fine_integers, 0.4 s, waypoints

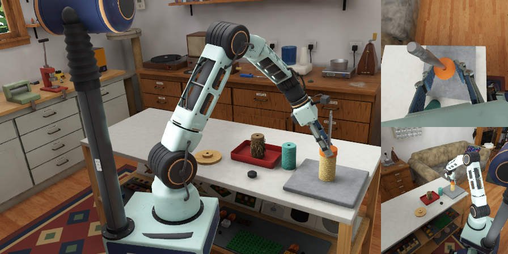R 429 -431 150, -3 -50 -87, -100 6 -1, 58. Base. Camera -746 -307 726, 88 28 -38, 26 -96 -9
42921,-43113,15006,18613,-19832,5033,5764,0,0,0

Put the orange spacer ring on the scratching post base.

42898,-43102,15009,18596,-19752,4947,6883,-19,-33,-4
